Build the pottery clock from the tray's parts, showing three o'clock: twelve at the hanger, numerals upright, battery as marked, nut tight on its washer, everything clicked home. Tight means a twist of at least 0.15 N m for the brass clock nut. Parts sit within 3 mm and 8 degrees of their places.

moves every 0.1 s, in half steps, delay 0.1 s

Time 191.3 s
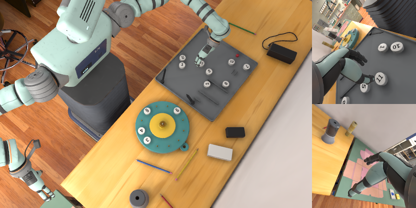C567 R405734272501600500554499416081t513490603i518589604m503590605e327710322 L565783435500600499562500578041t513488604i520434605m505434605e526722495

L508518512
hold
L498502501
hold
hold
L498496501
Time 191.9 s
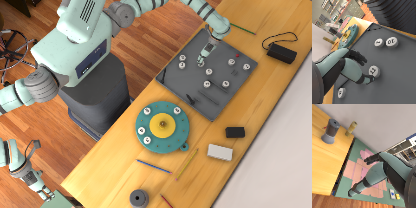C567 R405734271501600500554499416081t513490603i518589604m503590605e327710322 L566786436500600500561500579041t513488604i520434605m505434605e526724495

hold
L498496499
hold
L498496499
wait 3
L499504502500498500500
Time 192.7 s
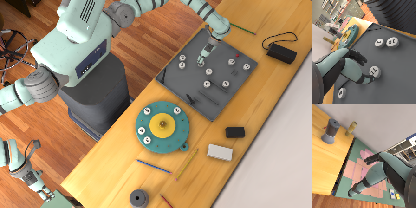C567 R405734271501600500554499416081t513490603i518589604m503590605e327710322 L566786436500600500561500579041t513488604i520434605m505434605e527724495

L497514503e505502495
L497524503
L498532501
L498528501
L498518501t500497500i500503500m500503500
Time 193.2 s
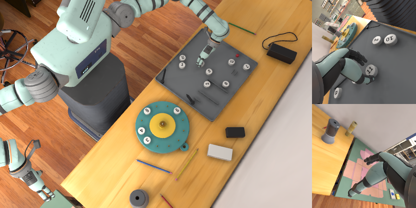C567 R405734271501600500554499416081t513490603i518589604m503590605e327710322 L566793436500600500560500580041t513488604i520434605m505434605e527727494

L498508501t500491500i500508500m500508500
L498504501t500498500i500501500m500501500
Lt500492499i500503499m500503499
Lt501486497i500506499m500506498
Lt501480495i499510498m500510497
